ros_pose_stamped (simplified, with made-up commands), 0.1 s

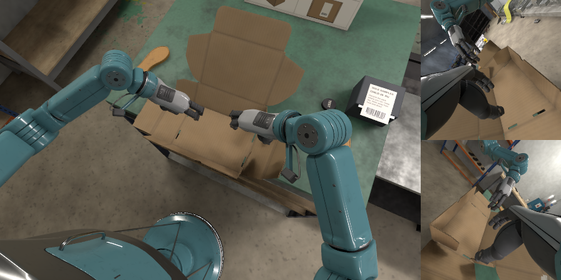R 521 -116 159, 14 7 -99, 9 99 8, 70, tips 15 4 125, 22 89 125, 4 89 125. L 511 79 121, 16 -7 -98, -16 98 -10, 49, tips 15 -15 124, 21 -79 125, 4 -79 125. Base. Camera 309 -160 707, 26 22 -94, 45 -89 -8
right_pose: {position: {x: 0.5215, y: -0.1165, z: 0.1588}, orientation: {x: 0.047, y: 0.996, z: 0.040, w: 0.067}}
right_gripper: {position: 0.0702}
right_thumb: {thumb_x: 0.0147, thumb_y: 0.0037, thumb_z: 0.1247}
right_index: {index_x: 0.0216, index_y: 0.0890, index_z: 0.1255}
right_middle: {middle_x: 0.0044, middle_y: 0.0888, middle_z: 0.1252}
left_pose: {position: {x: 0.5114, y: 0.0794, z: 0.1211}, orientation: {x: -0.085, y: 0.992, z: -0.041, w: 0.079}}
left_gripper: {position: 0.0493}
left_thumb: {thumb_x: 0.0151, thumb_y: -0.0146, thumb_z: 0.1243}
left_index: {index_x: 0.0209, index_y: -0.0787, index_z: 0.1253}
left_middle: {middle_x: 0.0040, middle_y: -0.0790, middle_z: 0.1255}
base: {forward: 0.0000, left: 0.0000, turn_left: 0.000}

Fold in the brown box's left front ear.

right_pose: {position: {x: 0.5325, y: -0.0775, z: 0.1428}, orientation: {x: 0.037, y: 0.997, z: 0.026, w: 0.061}}
right_thumb: {thumb_x: 0.0148, thumb_y: 0.0038, thumb_z: 0.1248}
right_index: {index_x: 0.0216, index_y: 0.0892, index_z: 0.1255}
right_middle: {middle_x: 0.0045, middle_y: 0.0890, middle_z: 0.1252}
left_pose: {position: {x: 0.4963, y: 0.1049, z: 0.1252}, orientation: {x: -0.099, y: 0.990, z: -0.050, w: 0.090}}
left_gripper: {position: 0.0494}
left_thumb: {thumb_x: 0.0156, thumb_y: -0.0146, thumb_z: 0.1240}
left_index: {index_x: 0.0210, index_y: -0.0790, index_z: 0.1253}
left_middle: {middle_x: 0.0040, middle_y: -0.0792, middle_z: 0.1255}
base: {forward: 0.0000, left: 0.0001, turn_left: 0.000}
